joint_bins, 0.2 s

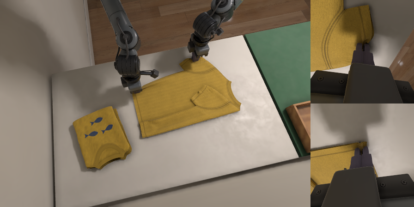R joints -33 -5 -13 99 26 -65 72, 192 -165 14, 1 0 -100, -100 -4 -1, 4. L joints -18 35 -60 104 0 -65 -22, 94 133 15, 0 0 -100, -100 -5 0, 3. Torso joints 787. Base. Camera 536 -127 764, -33 4 -94, 21 98 -3

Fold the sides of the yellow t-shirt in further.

128 128 128 129 128 127 128 8 127 128 130 129 125 128 128 12 128 128 128 128
